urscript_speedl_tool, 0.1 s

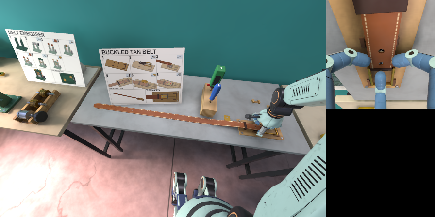R 512 593 257, 25 97 -5, 63 -12 77, 28, tips 0 -25 133, 22 15 133, -13 8 130. Base. Head 9 57. Camera 607, 0 84 54, 100 0 0

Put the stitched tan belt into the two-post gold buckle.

speedl(in_tool([-0.002, 0.001, -0.010, 0.00, 0.00, 0.00]), a=5)
rq_move(231)
set_thumb([0.000, 0.000, 0.000])
set_index([0.000, 0.000, 0.000])
set_middle([0.000, 0.000, 0.000])
set_base([0.000, 0.000, 0.00])
set_head([0.00, 0.00])
